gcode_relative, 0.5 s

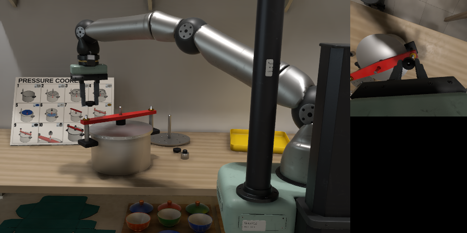R 398 612 249, 1 0 -100, -39 92 0, 30. Base. Camera -830 323 498, 97 1 -23, 1 -100 2

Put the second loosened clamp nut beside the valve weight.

G91 G1 X25.0 Y-100.1 Z0.4 A-0.1 B0.1 C-56.3 S21.8
